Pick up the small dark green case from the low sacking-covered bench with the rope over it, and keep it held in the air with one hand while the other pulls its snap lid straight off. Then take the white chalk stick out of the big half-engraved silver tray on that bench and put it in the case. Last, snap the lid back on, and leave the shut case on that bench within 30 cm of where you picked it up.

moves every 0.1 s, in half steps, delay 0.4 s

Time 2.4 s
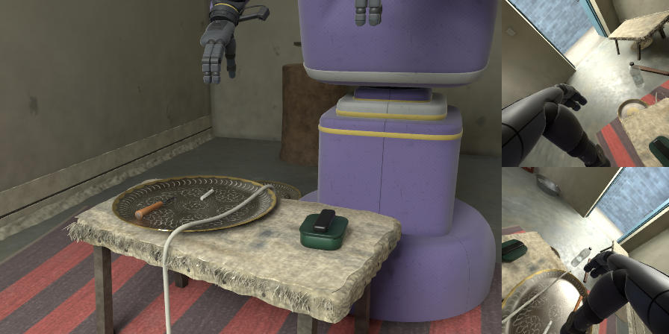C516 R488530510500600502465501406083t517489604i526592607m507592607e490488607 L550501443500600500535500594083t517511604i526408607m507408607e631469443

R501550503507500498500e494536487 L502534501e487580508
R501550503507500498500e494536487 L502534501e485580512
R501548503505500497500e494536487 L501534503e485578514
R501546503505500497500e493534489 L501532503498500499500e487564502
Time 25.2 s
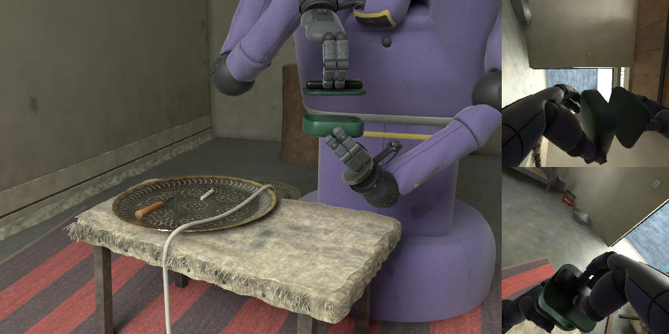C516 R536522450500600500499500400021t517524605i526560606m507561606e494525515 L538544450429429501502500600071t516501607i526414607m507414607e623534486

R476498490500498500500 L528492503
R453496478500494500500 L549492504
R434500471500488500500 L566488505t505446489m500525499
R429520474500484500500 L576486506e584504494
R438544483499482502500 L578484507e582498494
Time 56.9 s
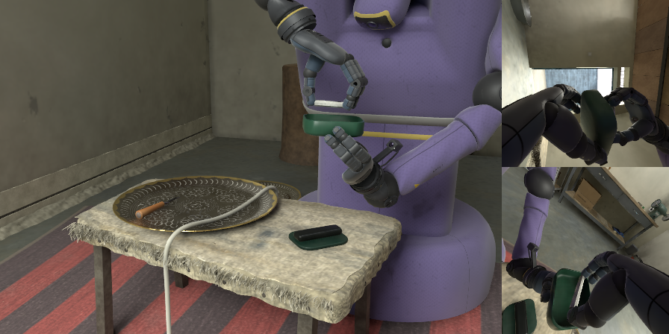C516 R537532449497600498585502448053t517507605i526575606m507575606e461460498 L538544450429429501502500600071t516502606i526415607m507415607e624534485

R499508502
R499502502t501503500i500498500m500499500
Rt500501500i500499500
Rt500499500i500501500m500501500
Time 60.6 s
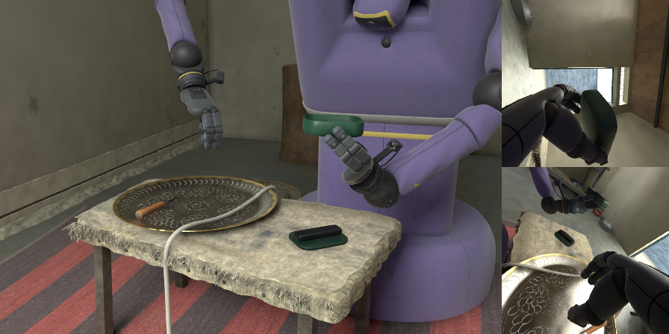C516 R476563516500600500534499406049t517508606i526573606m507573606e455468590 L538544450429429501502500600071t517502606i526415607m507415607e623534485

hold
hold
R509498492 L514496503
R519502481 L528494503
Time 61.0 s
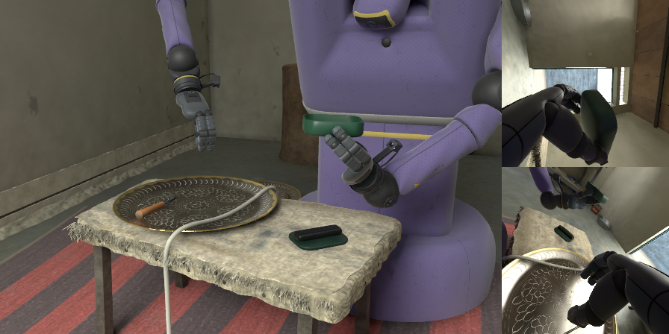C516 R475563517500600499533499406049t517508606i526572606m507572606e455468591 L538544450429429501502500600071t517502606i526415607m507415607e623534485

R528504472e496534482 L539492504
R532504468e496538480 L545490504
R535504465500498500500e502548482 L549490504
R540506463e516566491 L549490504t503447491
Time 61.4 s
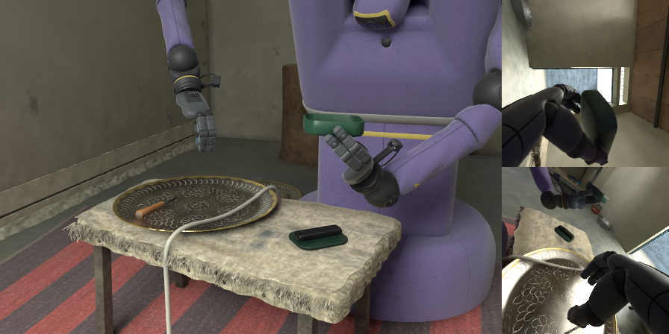C516 R476564516500600500533500406049t517508606i526572606m507572606e455471591 L540544450429429501502500600071t517502606i526415607m507415607e627534485

R544506456500498500500e532588498 L551490504
R548506451e542598493 L553490505
R555510443498496499500e546602477 L559488505
R562512434 L567486508
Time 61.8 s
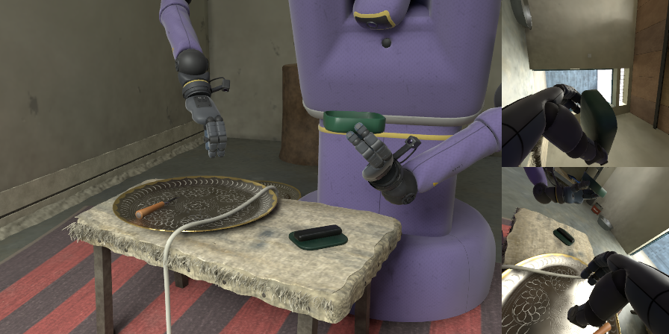C516 R484566507500600500533500406049t517508606i526572606m507572606e457482588 L551542451429429501502500600071t517502606i526415607m507415607e639535485

R568514428500498500500 L559490505
R571514427500498500500 L539492504
R569514426498496499500 L520494503
R568514430 L508496501
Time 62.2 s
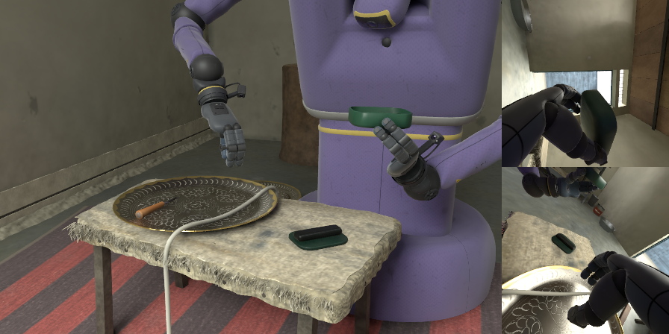C516 R496569495500600500535500406049t517508606i526572606m507572606e467504584 L564540452429429501502500600071t516502606i526415607m507415607e653534486

R568514430500498500500
R568514430500498500500 L502498501
R565512433
R558512441500498500500
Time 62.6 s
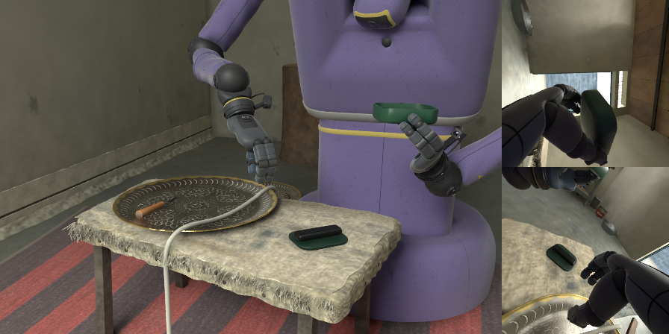C516 R511573478500600500537500407049t517508606i526572606m507572606e479522570 L569540452429429501502500600071t516502606i526415607m507415607e658533486

R542508457
R528504473498498499500
R515500488
hold
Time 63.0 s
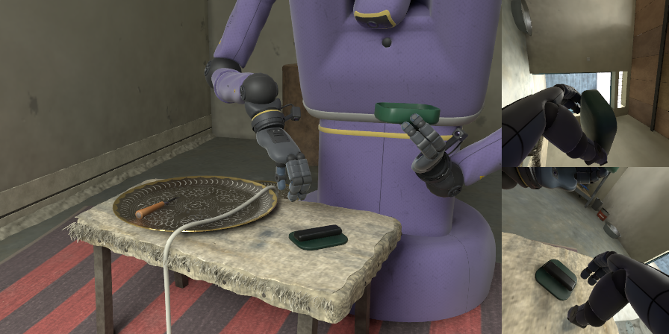C516 R525577464500600501539501408049t517508606i526572606m507572606e491531555 L569540452429429501502500600071t516502606i526415607m507415607e658533486

R500498500
hold
hold
hold
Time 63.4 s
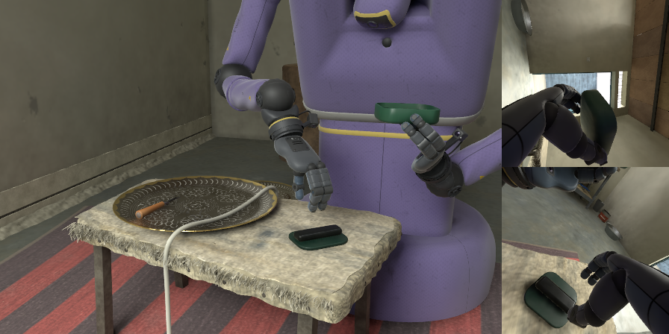C516 R529578460500600500540500408049t517508606i526572606m507572606e494533550 L569540452429429501502500600071t516502606i526415607m507415607e658533486

hold
hold
R499498502
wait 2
R505506504t500501500
R511516506499502502500
R518532510500504500500t501512499i500492499m500496500
R521544511500504500500t500503500i500497500m500497500
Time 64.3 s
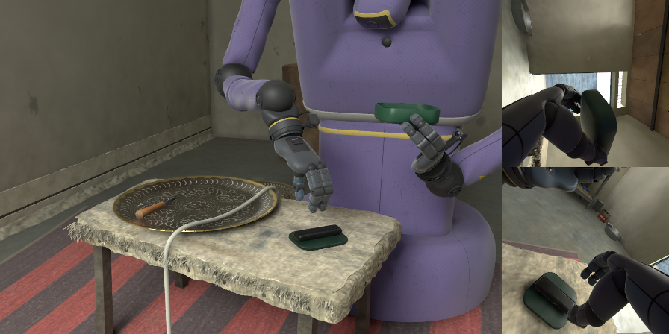C516 R528578460500600500540500408049t517508606i526572606m507572606e493533551 L569540452429429501502500600071t516502606i526415607m507415607e658533486

R516546508500504500500t501514499i500490499m500494500
R509544505t500497500i500501500m500501500
R504532501
R502524501
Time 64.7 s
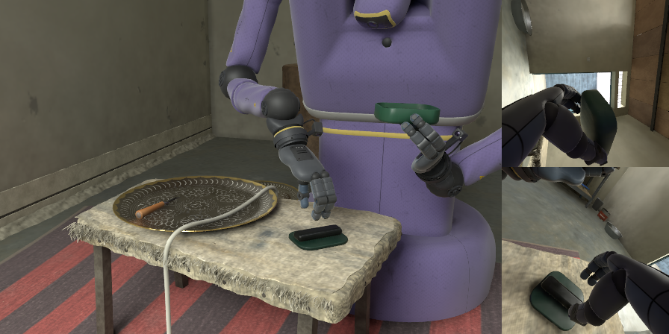C516 R532585462500600500538500407039t517514605i526569606m507569606e497534552 L569540452429429501502500600071t516502606i526415607m507415607e658533486

R500514500i500501500m500501500
R500510500
R500504500
hold
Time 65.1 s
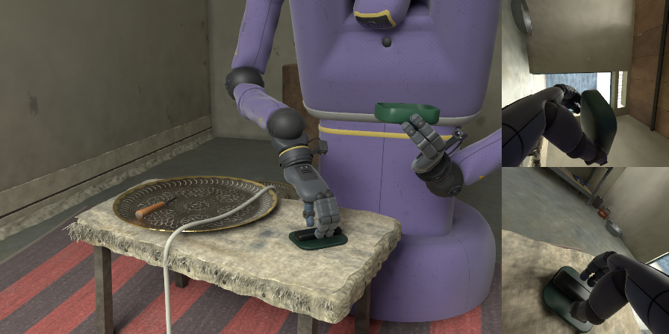C516 R533594462500600500537500407041t517512605i526569606m507569606e500535552 L569540452429429501502500600071t516502606i526415607m507415607e658533486

hold
Rt500500501m500500501
R499502504t500510500i500494500m500497500
R499500504t502530493i500480495m500489498
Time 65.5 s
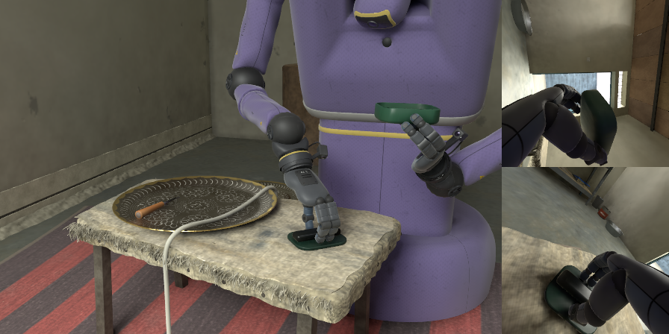C516 R533594462500600500537500407042t517511605i526569606m507569606e500535552 L569540452429429501502500600071t516502606i526415607m507415607e658533486

R499500504t505547480i500468487m500482495
Rt506544475i500468484m500482494
Rt506541475i500467482m500480493
Rt506541475i500466482
hold
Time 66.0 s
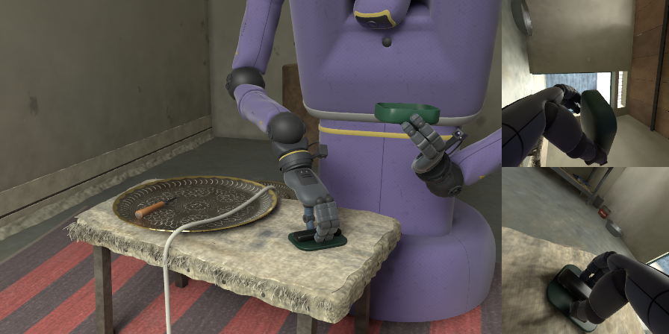C516 R533594462500600500537500407023t517524604i526562605m507562605e500535552 L569540452429429501502500600071t516502606i526415607m507415607e658533486

Rt506542474
hold
R499490502
R499478502
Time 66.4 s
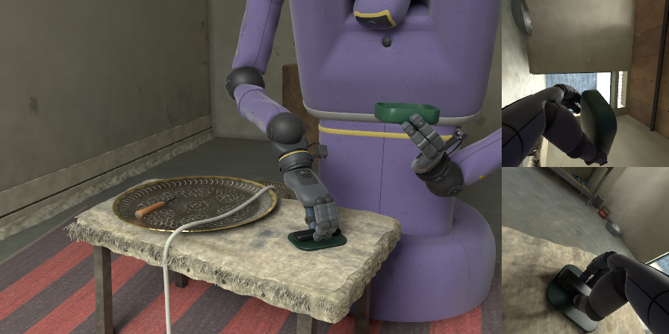C516 R533594462500600500537500407021t517524605i526561605m507561605e500535552 L569540452429429501502500600071t516502606i526415607m507415607e658533486

R498458499
R497436497
R487422494500504500500 L493498502
R473412487500508500500 L483498501
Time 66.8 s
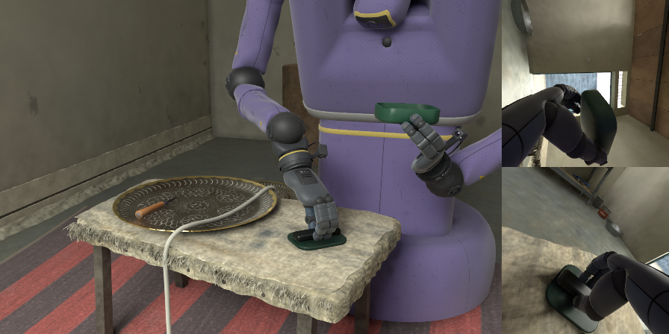C516 R533593462500600500537500407021t517524605i526561606m507561606e500535552 L569540452429429501502500600071t516502606i526415607m507415607e658533486

R458408482500512500500 L463502498
R452410480500512500500 L442506496
R451410477500514500500 L430506495
R447408476500514500500 L425506496
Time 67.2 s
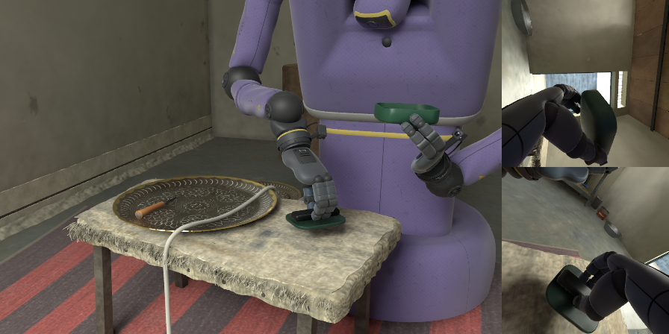C516 R529577460500600500534500406021t517524605i526561606m507561606e496534552 L568540452429429501502500600071t516502606i526415607m507415607e656534486

R447406476500514500500 L423508495
R449408477499514502500 L426508494
R449408477499514502500 L436506496
R449408477500514500500 L456502498
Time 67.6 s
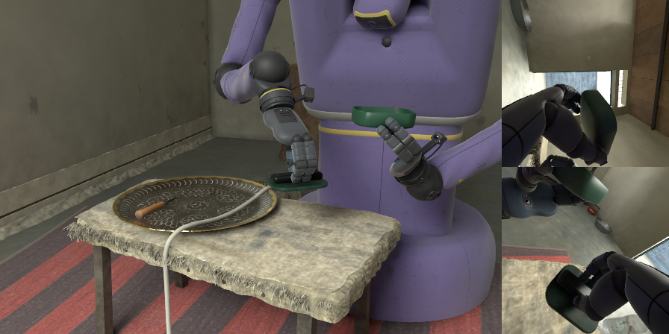C516 R518557455500600500524500403021t517524605i526561606m507561606e491531547 L553542451430429501502500600071t516502606i526415607m507415607e641535486

R459408478500514500500 L477500499
R475404479499516502500 L492498499
R515422486499516502500
R566458499499512504500
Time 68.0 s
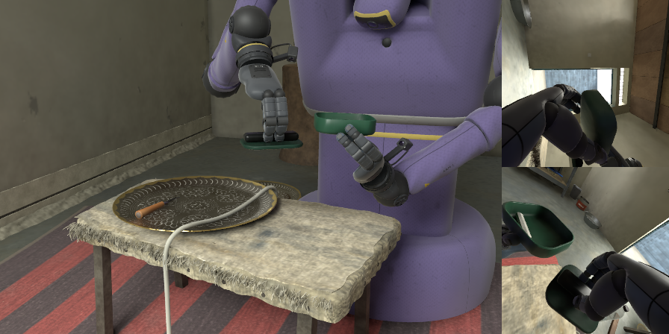C516 R508540451500600500514500401021t517524605i526561606m507561606e485528537 L540544450430429501502500600071t516502606i526415607m507415607e625534486

R598486510498508506500
R607496515496506505500
R603500513497506503500
R595502513497506503500e532500468
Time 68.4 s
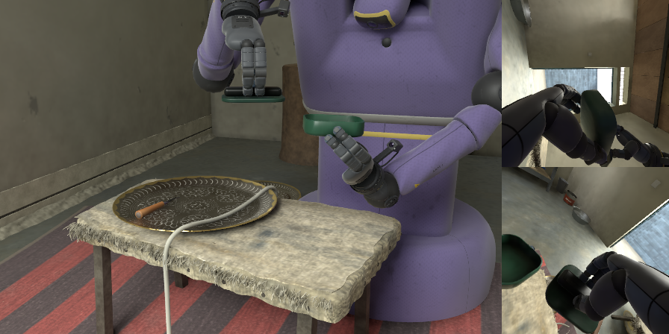C516 R510522447498600499502499400021t517524605i526561606m507561606e486525524 L538544450429429501502500600071t516502606i526415607m507415607e623534486

R572504511e505490472
R536512506e493492489
R514514503500500500500e491496501 L499496502
R504508501
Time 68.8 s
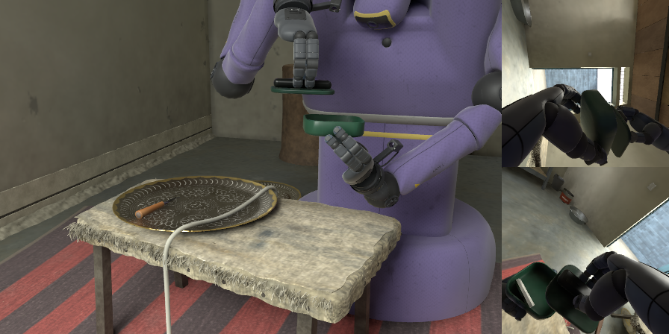C516 R532522450495600497497497400021t517524605i526561606m507561606e497527518 L538544450429429501502500600071t516502606i526415607m507415607e624534486

hold
R501498503
hold
hold
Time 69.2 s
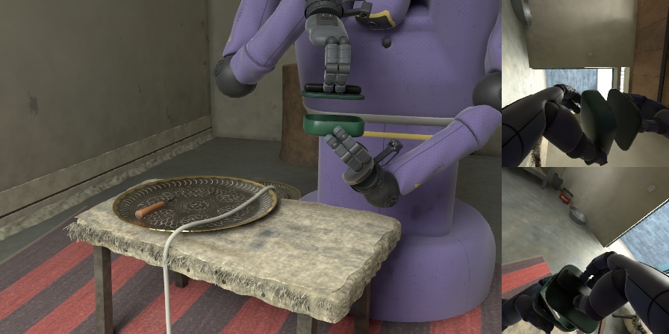C516 R537525450494600496497496400021t517524605i526561606m507561606e495526516 L538544450429429501502500600071t516502606i526415607m507415607e624534486

hold
R504508501502500501500
R506518502503500499500
R506522502503500499500
R504524501503500499500
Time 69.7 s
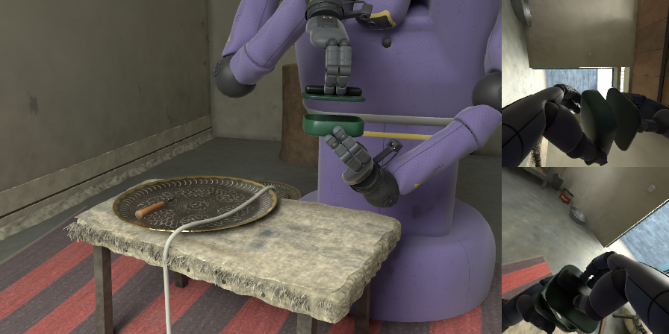C516 R537525450494600496497496400021t517524605i526561606m507561606e495526517 L538544450429429501502500600071t516502606i526415607m507415607e624534486

R501522503
R501520503
R500518500
R500520500
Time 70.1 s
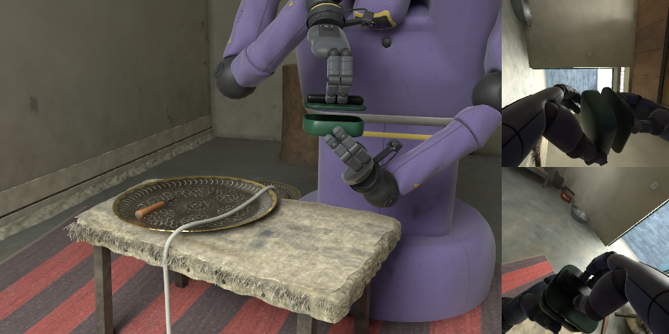C516 R538531451495600499497499400021t517524605i526561606m507561606e496527519 L538544450429429501502500600071t516502606i526415607m507415607e624534486

R499524502t507543473i500468482
R499530502502502501500
R499532504 Lt506443489i500540492m500522499
R497534503
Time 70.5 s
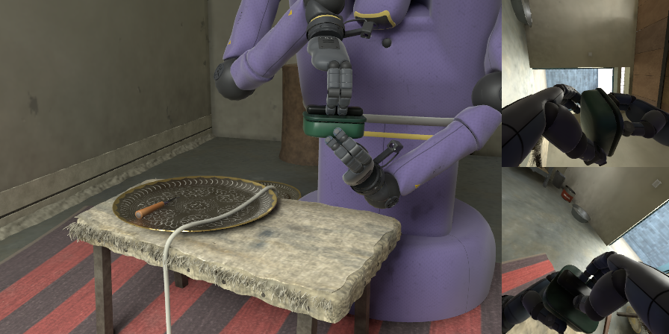C516 R538534450495600498497498400021t517524605i526561606m507561606e495528522 L539545450429430501502499600071t515502606i526415607m507415607e624534486

R497530503
hold
R498516506
R498508506
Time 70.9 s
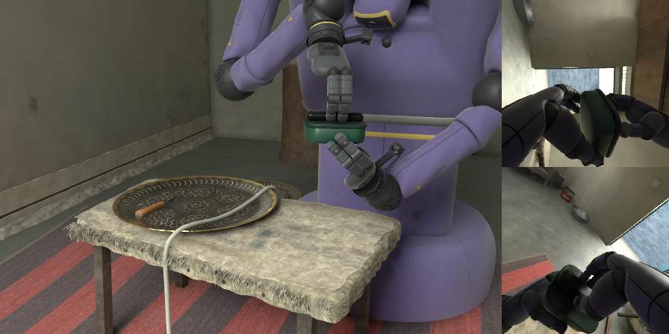C516 R538537450496600497497497400021t516524605i526561605m507561605e495529523 L539547450428430500502499600071t511500606i526414607m507414607e623534486

R498496506 L493476502
R501486504
R503486505
R503488503
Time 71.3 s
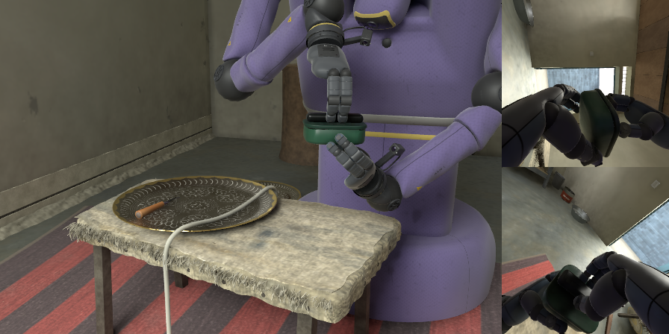C516 R538536450495600497497497400021t516524605i526561605m507561605e495529523 L539546450429430501502499600071t511500606i526414607m507414607e623534486

R503490503
R503488503
Lt504444488
hold
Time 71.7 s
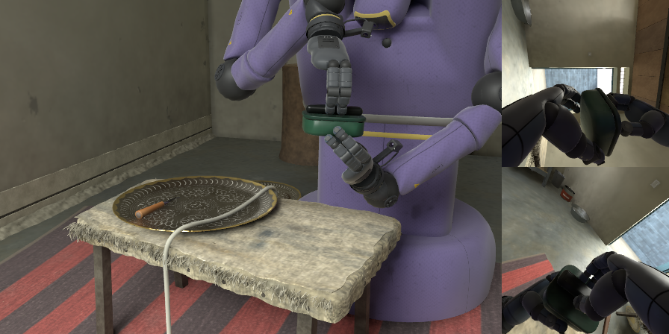C516 R538533450495600499496498400021t517524605i526561605m507561606e496528521 L538544450430429501502500600071t514501606i526414607m507414607e623534486

hold
Lt501470499i500522499m500511500
Lt501500500i500501500m500501500
Lt500502500i500498500m500498500
Lt500503500i500496500m500496500
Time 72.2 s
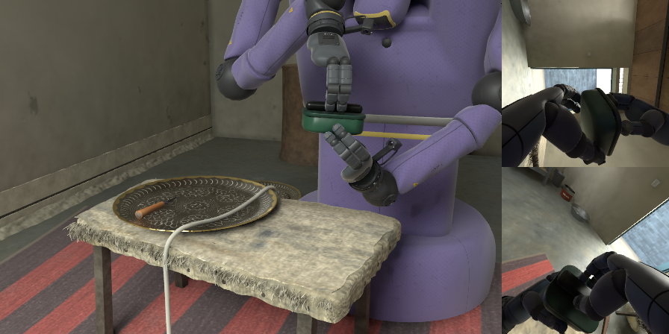C516 R538532450494600499496498400021t517524605i526561606m507561606e496528520 L538543450430428502502500600071t514501606i526414607m507414607e623534486

Lt500507498i500489497m500489497
Lt501511495m500491497
Lt502511495i500494498
Lt501506497
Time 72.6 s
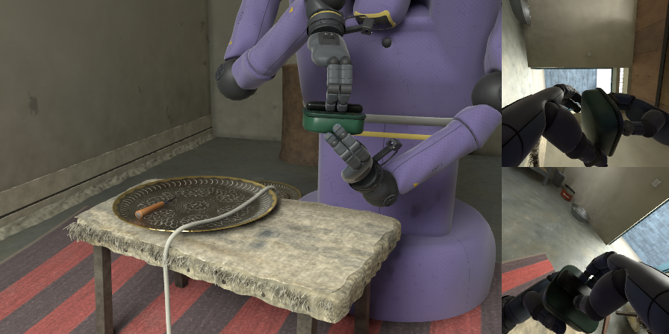C516 R538532451495600499496499400021t517524605i526561606m507561606e496528520 L538544450430429501502500600080t515506606i526411607m507411607e623534486

hold
hold
R502490501
R502478501
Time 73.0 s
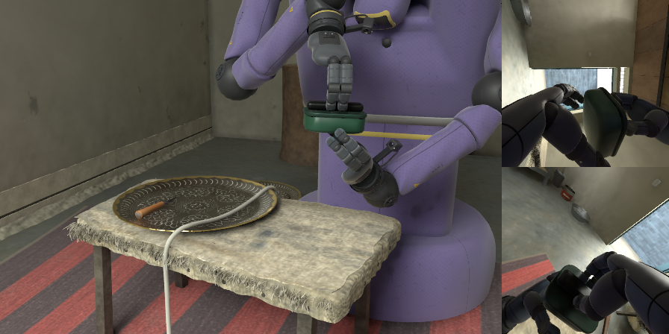C516 R538532451495600499496499400021t517524605i526561606m507561606e496528520 L538544450429429501502500600083t516516601i526403604m507403604e623534486

R493464502e492488478
R480454502
R456458500501498498500
R426474501
R403488501501498496500
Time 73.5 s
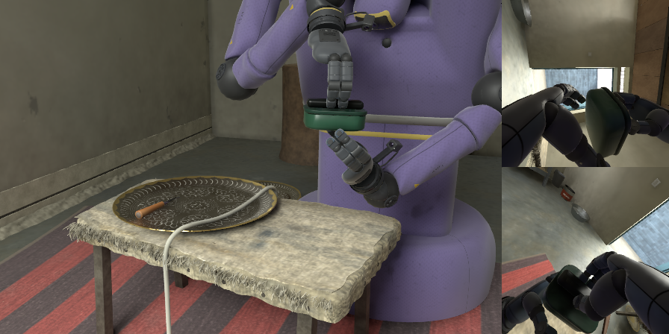C516 R537528451495600499496499400021t517524605i526561606m507561606e496527518 L538544450429429501502500600083t516516601i526403604m507403604e623534486

R396496501
R416520506501500496500
R457556515
R497580520
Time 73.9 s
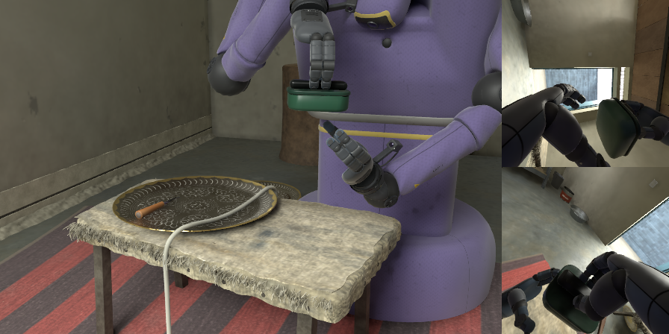C516 R526522451496600499497499400021t517524605i526561606m507561606e487524520 L538544450429429501502500600083t516516601i526403604m507403604e624534486

R528588522498502499500
R546590522
R552590522
R550588521
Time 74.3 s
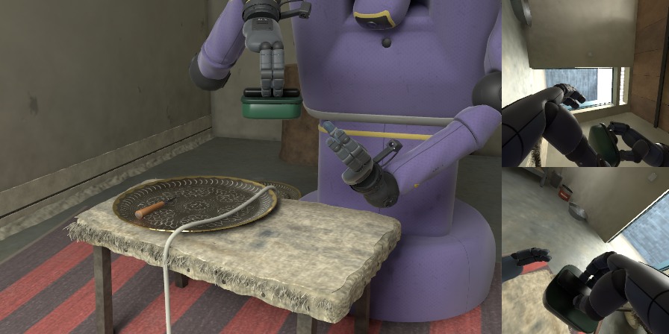C516 R511530453499600500498500400021t517524605i526561606m507561606e481525534 L538544450429429501502500600083t516516601i526403604m507403604e624534486

R549588523500502500500
R549588523
R548588520e533512528
R540584518e529510520
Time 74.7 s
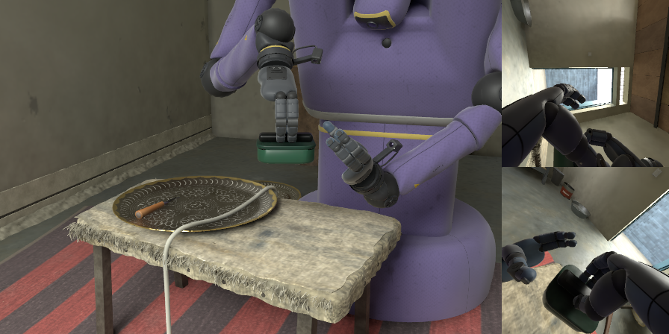C516 R522554458499600500497500400021t517524605i526561606m507561606e489531545 L538544450429429501502500600083t516516601i526403604m507403604e623534486

R528576511500502500500e525508515
R515566505
R507556504
R501542503
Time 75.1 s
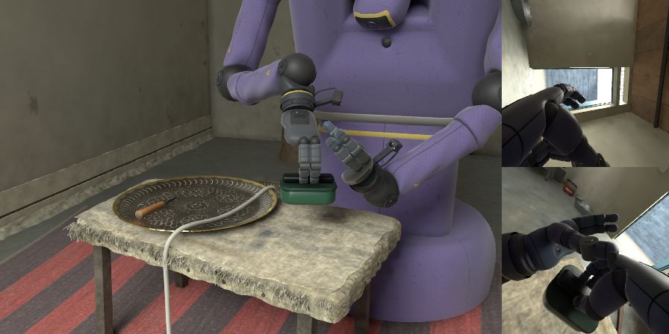C516 R532574462499600500496500400021t517524605i526561606m507561606e497534552 L538544450429429501502500600083t516516601i526403604m507403604e623534486

R500526500
R500512500
R499506502500500500500
hold
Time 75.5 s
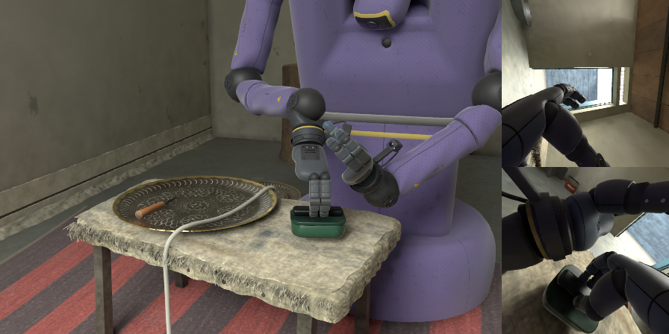C516 R534587463499600500496500400021t517524605i526561606m507561606e500535553 L538544450429429501502500600083t516516601i526403604m507403604e623534486

hold
hold
R501502504t504536481i500473487m500485495 L512494502
R501498504t501515495i500489496m500494498 L527490503
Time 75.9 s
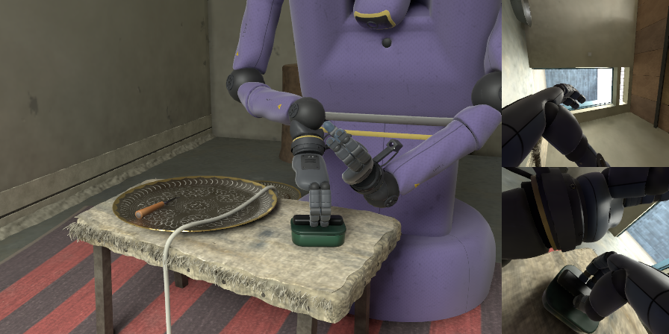C516 R534588463500600499496499400021t517524605i526561606m507561606e500535553 L538544450429429501502500600083t516516601i526403604m507403604e623534486

R499496504t500499500i500501500m500501500 L547484503e559506492
R499496502 L561478506
Rt500498500i500502500m500502500 L569478508
R500494500 L573476508
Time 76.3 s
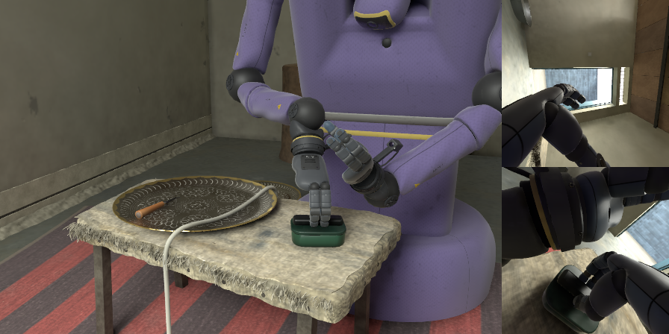C516 R534588463500600500496500400022t517524605i526561606m507561606e501535553 L541544450429429501502500600083t516516601i526403604m507403604e627535486

R499484502t500491500i500506500m500506500 L573476508
R499470502t500488500i500508500m500508500 L572478505
R499452502 L570478505
R498434506t500493501 L565478507
